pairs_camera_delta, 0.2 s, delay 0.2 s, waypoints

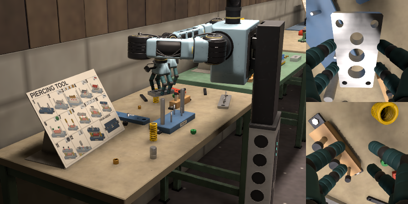R 84 -107 2151, 1 95 30, -44 -26 86, 30, tips 19 -23 131, 19 23 131, -19 23 131, -19 -23 131. L 37 -54 1909, 0 95 30, -59 -24 77, 49, tips 19 32 130, 19 -33 131, -19 -33 131, -19 32 131. Base. Camera 665, -1 -95 -30

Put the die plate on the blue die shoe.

R: position x=+0 y=+0 z=+0 rotation rx=+0.2 ry=+0.5 rz=+0.1 grip=+1 thumb thumb_x=+0 thumb_y=+0 thumb_z=+0 index index_x=+0 index_y=+0 index_z=+0 middle middle_x=+0 middle_y=+0 middle_z=+0 ring ring_x=+0 ring_y=+0 ring_z=+0 | L: position x=+40 y=+15 z=-48 rotation rx=-0.8 ry=-17.4 rz=-5.6 grip=-14 thumb thumb_x=+0 thumb_y=-27 thumb_z=-8 index index_x=+0 index_y=+40 index_z=-17 middle middle_x=+0 middle_y=+41 middle_z=-16 ring ring_x=+0 ring_y=-40 ring_z=-16 | base forward=+0 left=+0 turn_left=+0.0
